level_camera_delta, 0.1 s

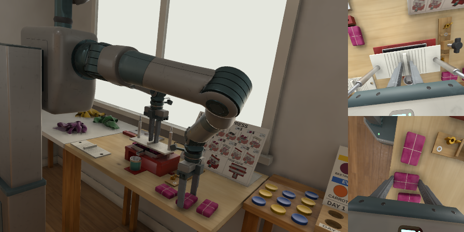R 111 520 847, 0 100 0, 58 0 82, 84. L -60 407 1179, 0 100 0, 78 0 -63, 25. Base. Camera 542, 3 22 97, 99 -11 0

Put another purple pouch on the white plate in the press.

R498473509500502500497 L481466503 B500500500
